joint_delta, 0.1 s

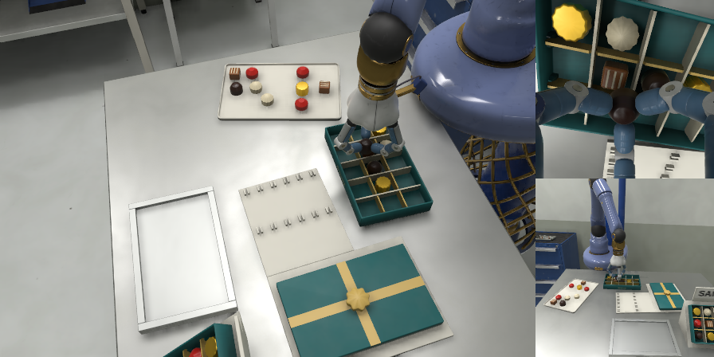R joints -14 24 21 125 -17 33 -31, 373 194 947, 1 -1 -100, 20 98 -1, 21, tips 0 -20 132, 16 9 133, -16 9 133. Torso joints 595. Camera 581 743 1657, -2 -58 -82, -99 12 -6

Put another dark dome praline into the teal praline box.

R425507510488500511572485t500509495i489494492m513494491
